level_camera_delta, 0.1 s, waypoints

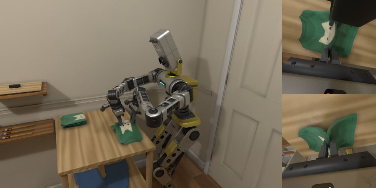R -118 624 1074, 19 98 8, -41 0 91, 8. L -46 624 1107, -25 96 -11, -41 0 91, 7. Base. Camera 1488, 1 36 93, 100 -2 0

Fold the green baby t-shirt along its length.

R500479500500498500499 L500479500500500500497 B500500500
